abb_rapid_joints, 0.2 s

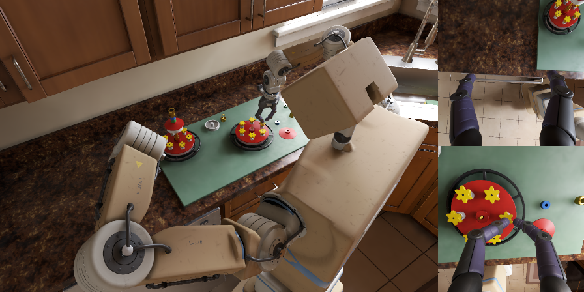R joints 114 35 -120 101 -70 6 -95, 440 -304 97, 16 -7 -98, -37 -93 1, 5, tips 0 -11 146, 0 11 147. L joints 156 56 -125 120 -73 18 -129, 407 351 294, 47 -8 -88, -17 -98 0, 126, tips 0 75 146, 0 -74 147. Torso joints 565. Base. Camera -127 521 917, 52 -49 -70, -72 -70 -4
T_ROB_R: MoveAbsJ [114.3,35.2,-120.1,101.5,-70.0,5.6,-94.6], vmax, fine, tool0;
T_ROB_R: g_MoveTo 5.3;
T_ROB_R: Set_thumb [0.0,-11.0,146.0];
T_ROB_R: Set_index [0.0,10.9,146.6];
T_ROB_L: MoveAbsJ [156.0,56.3,-125.5,120.1,-73.2,17.9,-128.5], vmax, fine, tool0;
T_ROB_L: g_MoveTo 126.1;
T_ROB_L: Set_thumb [0.0,74.6,146.0];
T_ROB_L: Set_index [0.0,-74.0,146.6];
Set_torso [565.1];
Set_base [0.0,0.0,0.0];

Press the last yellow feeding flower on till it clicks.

T_ROB_R: MoveAbsJ [114.0,35.2,-120.3,101.1,-69.8,5.4,-94.9], vmax, fine, tool0;
T_ROB_R: g_MoveTo 5.8;
T_ROB_R: Set_thumb [0.0,-11.4,146.6];
T_ROB_R: Set_index [0.0,11.1,146.6];
